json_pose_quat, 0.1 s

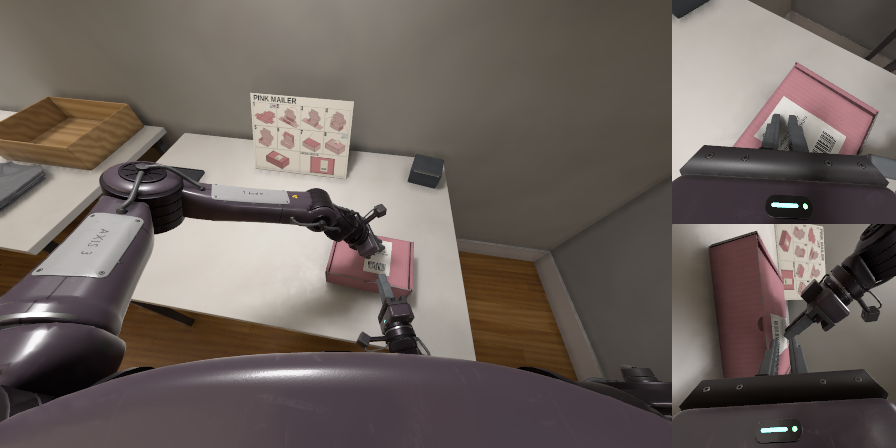R 354 -125 105, 98 14 -17, 18 -4 98, 14. L 473 -132 96, 18 -60 -78, -96 -29 0, 12. Base. Head 0 54. Camera 125 0 691, 58 0 -81, 0 -100 0
{"right": {"position": [0.354, -0.125, 0.105], "rotation": [0.405, 0.521, 0.561, 0.499], "gripper": 0.014}, "left": {"position": [0.473, -0.132, 0.096], "rotation": [0.197, 0.759, -0.561, 0.267], "gripper": 0.012}, "base": [0.000, 0.000, 0.000], "head": [0.000, 0.948]}

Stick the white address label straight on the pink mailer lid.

{"right": {"position": [0.338, -0.146, 0.114], "rotation": [0.370, 0.520, 0.579, 0.507], "gripper": 0.040}, "left": {"position": [0.472, -0.132, 0.091], "rotation": [0.196, 0.760, -0.562, 0.262]}}
